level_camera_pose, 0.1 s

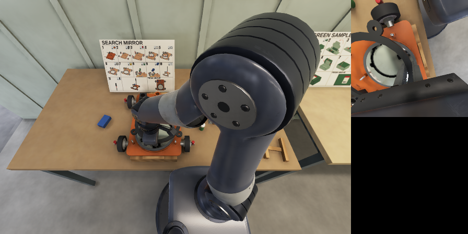R -87 587 259, 1 100 0, -5 0 -100, 16. Base. Head 0 57. Camera 716, 0 84 54, 100 0 0
R478647315501600500495500400016 B500500500 E500500

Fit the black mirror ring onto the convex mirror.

R475651310500600500500500400000
